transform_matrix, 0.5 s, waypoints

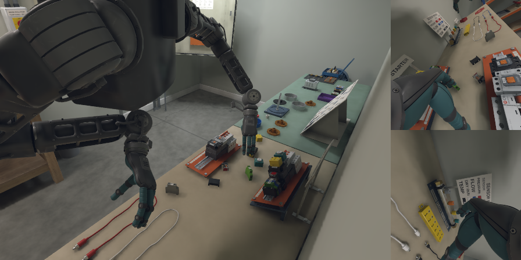R 34 -193 213, -34 -61 -72, 89 -45 -4, 96, tips 15 -12 123, 21 106 124, 4 106 125, -13 107 122. L 316 359 88, 3 0 -100, -11 99 -1, 96, tips 15 9 124, 21 -101 126, 4 -103 126, -12 -104 122. Base. Camera 284 -536 687, -19 84 -51, 97 24 2
right matrix: 0.293 0.894 -0.338 0.034 0.655 -0.445 -0.610 -0.193 -0.696 -0.043 -0.717 0.213; gripper: 0.096; thumb: 0.015 -0.012 0.123; index: 0.021 0.106 0.124; middle: 0.004 0.106 0.125; ring: -0.013 0.107 0.122
left matrix: -0.994 -0.106 0.030 0.316 -0.107 0.994 -0.004 0.359 -0.029 -0.007 -1.000 0.088; gripper: 0.096; thumb: 0.015 0.009 0.124; index: 0.021 -0.101 0.126; middle: 0.004 -0.103 0.126; ring: -0.012 -0.104 0.122
base: 0.000 0.000 0.000

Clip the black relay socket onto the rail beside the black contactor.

right matrix: 0.293 0.894 -0.338 0.034 0.655 -0.446 -0.610 -0.193 -0.696 -0.043 -0.716 0.213
left matrix: -0.958 0.281 -0.055 0.362 0.281 0.960 0.007 0.430 0.054 -0.009 -0.998 0.059; thumb: 0.015 0.009 0.125; index: 0.021 -0.103 0.126
